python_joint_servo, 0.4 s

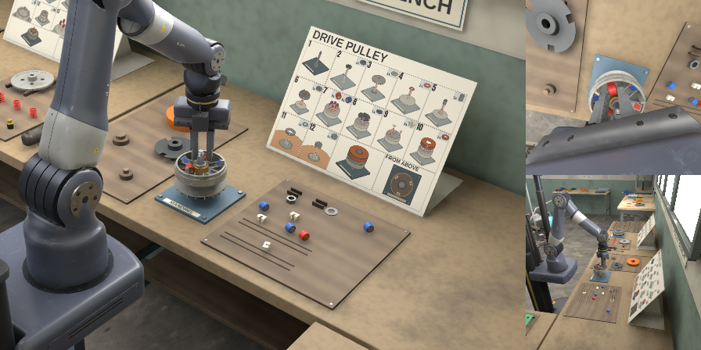R joints -1 24 102 -1 53 -32, 434 2 92, 0 -1 -100, 55 -83 1, 19. Torso joints 447. Base. Camera -681 -969 1000, 68 49 -54, 61 -79 5
arm.servo_j([-0.020, 0.425, 1.787, -0.012, 0.930, -0.556])
arm.gripper.move(0.019)
torso.move(0.447)
base.move(0.000, 0.000, 0.000)

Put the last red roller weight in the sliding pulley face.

arm.servo_j([-0.018, 0.421, 1.781, -0.010, 0.944, -0.560])
